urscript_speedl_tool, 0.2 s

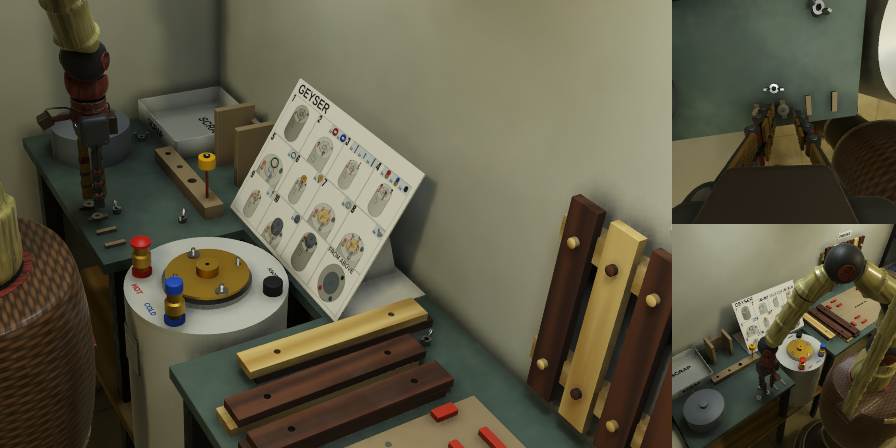R -400 924 1514, 1 100 -1, 42 -1 -91, 30. Base. Camera 986, 4 54 84, 100 -7 0

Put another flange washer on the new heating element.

speedl(in_tool([-0.001, -0.001, 0.024, 0.00, 0.00, 0.00]), a=5)
rq_move(198)
set_base([0.000, 0.000, 0.00])
